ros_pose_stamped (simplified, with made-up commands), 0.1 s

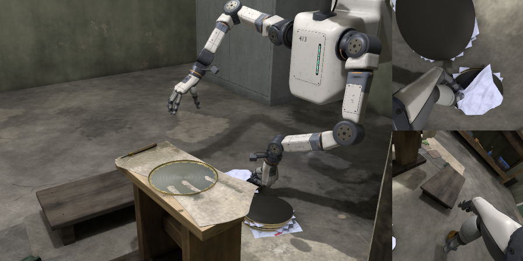R 391 -363 311, 0 0 -100, 100 0 0, 96, tips 15 -12 123, 21 106 124, 4 106 125, -13 107 122, -28 104 102. L 231 -106 59, -3 -85 -52, -1 -52 85, 0, tips 16 -37 125, 21 -49 125, 4 -48 125, -13 -47 122, -27 -49 109. Camera 1148 985 864, -47 -79 -39, -86 52 -2
right_pose: {position: {x: 0.3911, y: -0.3635, z: 0.3112}, orientation: {x: 0.707, y: 0.707, z: 0.000, w: 0.000}}
right_gripper: {position: 0.0960}
right_thumb: {thumb_x: 0.0149, thumb_y: -0.0120, thumb_z: 0.1231}
right_index: {index_x: 0.0211, index_y: 0.1056, index_z: 0.1242}
right_middle: {middle_x: 0.0039, middle_y: 0.1063, middle_z: 0.1253}
right_ring: {ring_x: -0.0126, ring_y: 0.1067, ring_z: 0.1216}
right_little: {little_x: -0.0282, little_y: 0.1043, little_z: 0.1022}
left_pose: {position: {x: 0.2310, y: -0.1060, z: 0.0588}, orientation: {x: 0.872, y: -0.014, z: -0.010, w: 0.489}}
left_gripper: {position: 0.0000}
left_thumb: {thumb_x: 0.0159, thumb_y: -0.0375, thumb_z: 0.1251}
left_index: {index_x: 0.0211, index_y: -0.0487, index_z: 0.1251}
left_middle: {middle_x: 0.0036, middle_y: -0.0483, middle_z: 0.1255}
left_ring: {ring_x: -0.0125, ring_y: -0.0469, ring_z: 0.1220}
left_little: {little_x: -0.0272, little_y: -0.0491, little_z: 0.1093}

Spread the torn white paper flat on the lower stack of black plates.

right_pose: {position: {x: 0.3911, y: -0.3636, z: 0.3112}, orientation: {x: 0.707, y: 0.707, z: 0.000, w: 0.000}}
left_pose: {position: {x: 0.2298, y: -0.1012, z: 0.0475}, orientation: {x: 0.887, y: -0.014, z: -0.009, w: 0.462}}
left_thumb: {thumb_x: 0.0166, thumb_y: -0.0552, thumb_z: 0.1189}
left_index: {index_x: 0.0205, index_y: -0.0408, index_z: 0.1223}
left_middle: {middle_x: 0.0044, middle_y: -0.0443, middle_z: 0.1233}
left_ring: {ring_x: -0.0125, ring_y: -0.0473, ring_z: 0.1220}
left_little: {little_x: -0.0275, little_y: -0.0493, little_z: 0.1093}
